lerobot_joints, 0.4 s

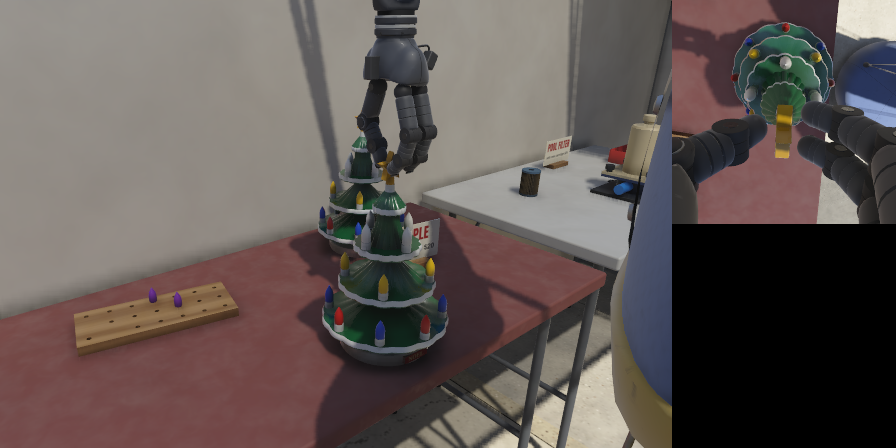R joints 114 59 -123 133 -74 1 -1, 543 -341 1070, -1 -1 -100, -95 32 1, 25, tips 0 -25 176, 15 23 178, -15 22 178. Torso joints 838. Base. Camera 157 336 1268, 55 -75 -37, -81 -59 0
{"j1.pos": 114.2, "j2.pos": 59.2, "j3.pos": -122.8, "j4.pos": 132.9, "j5.pos": -74.0, "j6.pos": 1.2, "j7.pos": -1.0, "grip.pos": 17, "thumb_x.pos": 0.0, "thumb_y.pos": -25.1, "thumb_z.pos": 176.1, "index_x.pos": 15.2, "index_y.pos": 22.7, "index_z.pos": 177.9, "middle_x.pos": -15.2, "middle_y.pos": 22.4, "middle_z.pos": 177.7, "t1.pos": 838.2, "forward.pos": 0.0, "left.pos": 0.0, "turn_left.pos": 0.0}

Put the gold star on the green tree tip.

{"j1.pos": 116.0, "j2.pos": 59.3, "j3.pos": -122.4, "j4.pos": 133.4, "j5.pos": -75.0, "j6.pos": 3.0, "j7.pos": -0.5, "grip.pos": 19, "thumb_x.pos": 0.0, "thumb_y.pos": -28.0, "thumb_z.pos": 176.1, "index_x.pos": 15.2, "index_y.pos": 26.4, "index_z.pos": 177.9, "middle_x.pos": -15.2, "middle_y.pos": 26.5, "middle_z.pos": 177.7, "t1.pos": 838.2, "forward.pos": 0.0, "left.pos": 0.0, "turn_left.pos": 0.0}
